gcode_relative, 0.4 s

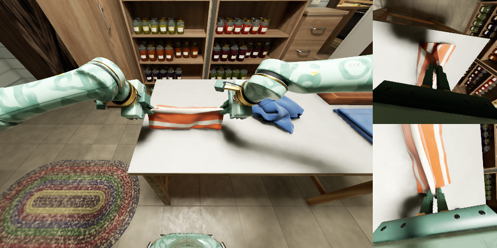R 554 -142 107, 48 21 -85, 87 0 49, 11. L 550 139 108, 48 -22 -85, 87 0 49, 10. Base. Head 0 49. Camera 199 0 427, 66 0 -75, 0 -100 0

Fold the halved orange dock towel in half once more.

T1 G91 G1 X-40.1 Y0.0 Z-31.1 A-0.2 B1.0 C0.1 S5.7
T2 G91 G1 X-39.8 Y-0.2 Z-31.2 A-0.2 B1.1 C0.0 S5.0
